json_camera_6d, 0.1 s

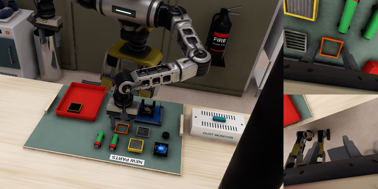R -401 -229 1195, -8 78 61, -97 -21 14, 60. L -76 125 1046, -8 79 61, -99 -15 7, 58. Camera 1614, 8 -78 -62
{"right": {"position": [-0.401, -0.229, 1.195], "rotation": [-0.238, 0.583, -0.777, -0.968, -0.210, 0.139], "gripper": 0.060}, "left": {"position": [-0.076, 0.125, 1.046], "rotation": [-0.145, 0.598, -0.788, -0.986, -0.154, 0.065], "gripper": 0.058}}

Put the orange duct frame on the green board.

{"right": {"position": [-0.401, -0.229, 1.196], "rotation": [-0.238, 0.583, -0.777, -0.968, -0.210, 0.139], "gripper": 0.060}, "left": {"position": [-0.076, 0.124, 1.045], "rotation": [-0.144, 0.597, -0.789, -0.986, -0.153, 0.065], "gripper": 0.064}}
